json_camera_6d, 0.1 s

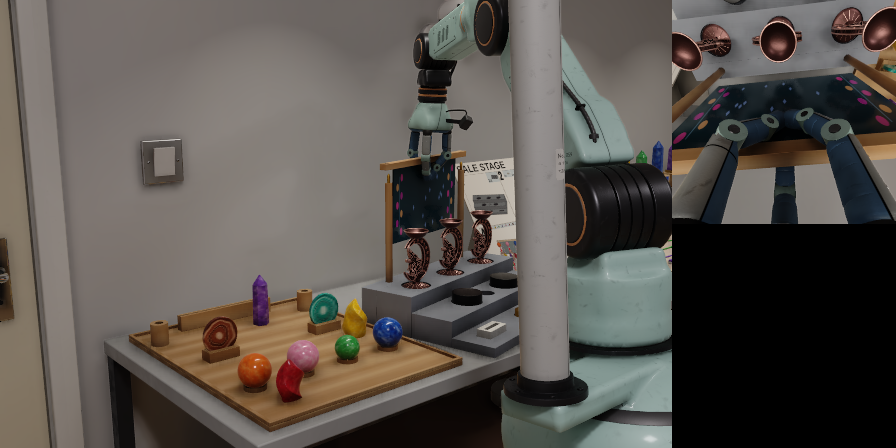R 194 -107 1561, -3 97 22, -97 2 -25, 0, tips 0 -5 146, 6 3 146, -8 6 146. Base. Camera 469, -2 -98 -18
{"arm": {"position": [0.194, -0.107, 1.561], "rotation": [0.249, 0.222, -0.943, -0.968, 0.023, -0.250], "gripper": 0.000, "thumb": [0.000, -0.005, 0.146], "index": [0.006, 0.003, 0.146], "middle": [-0.008, 0.006, 0.146]}, "base": [0.000, 0.000, 0.000]}

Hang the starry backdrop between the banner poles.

{"arm": {"position": [0.196, -0.107, 1.560], "rotation": [0.248, 0.221, -0.943, -0.968, 0.026, -0.248], "gripper": 0.011, "thumb": [0.000, 0.011, 0.135], "index": [-0.014, -0.008, 0.130], "middle": [0.011, -0.007, 0.132]}, "base": [0.000, 0.000, 0.000]}
